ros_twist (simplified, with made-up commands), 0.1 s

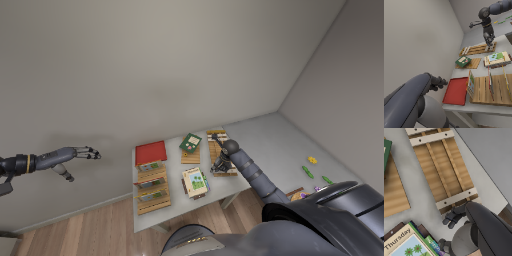R 386 -242 81, -13 61 -78, 22 -75 -62, 28, tips 15 26 124, 24 69 125, 6 68 125, -10 40 66, -21 39 60. L 484 314 281, 0 -24 -97, -51 84 -21, 96, tips 15 12 123, 21 -106 124, 4 -106 125, -13 -107 122, -28 -104 102. Base. Camera 125 -25 771, 64 -21 -74, -31 -95 0

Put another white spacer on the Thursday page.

right_twist: {linear: {x: 0.021, y: -0.061, z: 0.037}, angular: {x: -0.53, y: -0.26, z: 0.84}}
right_gripper: {position: 0.028}
right_thumb: {thumb_x: 0.000, thumb_y: 0.000, thumb_z: 0.000}
right_index: {index_x: 0.000, index_y: 0.000, index_z: 0.000}
right_middle: {middle_x: 0.000, middle_y: 0.000, middle_z: 0.000}
right_ring: {ring_x: 0.000, ring_y: 0.000, ring_z: 0.000}
right_little: {little_x: 0.000, little_y: 0.000, little_z: 0.000}
left_twist: {linear: {x: 0.000, y: 0.000, z: 0.000}, angular: {x: 0.00, y: 0.00, z: 0.00}}
left_gripper: {position: 0.096}
left_thumb: {thumb_x: 0.000, thumb_y: 0.000, thumb_z: 0.000}
left_index: {index_x: 0.000, index_y: 0.000, index_z: 0.000}
left_middle: {middle_x: 0.000, middle_y: 0.000, middle_z: 0.000}
left_ring: {ring_x: 0.000, ring_y: 0.000, ring_z: 0.000}
left_little: {little_x: 0.000, little_y: 0.000, little_z: 0.000}
cmd_vel: {linear: {x: 0.000, y: 0.000}, angular: {z: 0.00}}
